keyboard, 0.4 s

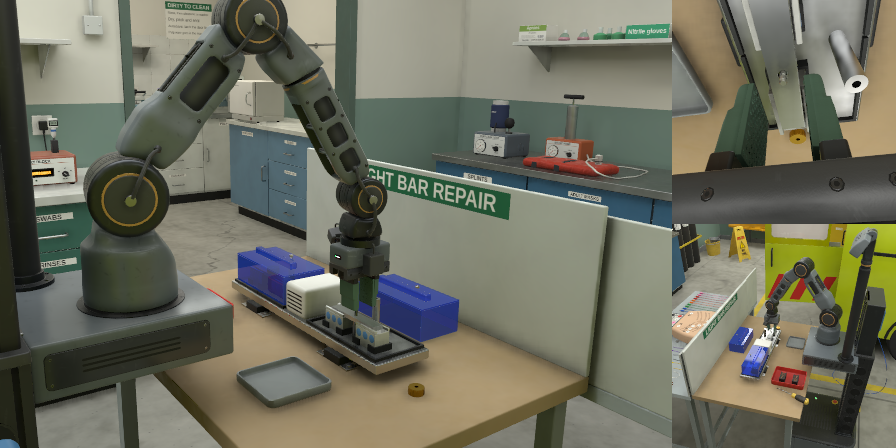R 47 403 1102, 0 100 0, 80 0 60, 30. Base. Camera 513, 0 23 97, 100 -2 0

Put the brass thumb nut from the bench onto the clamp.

> d54 f14 s76 q10 z7
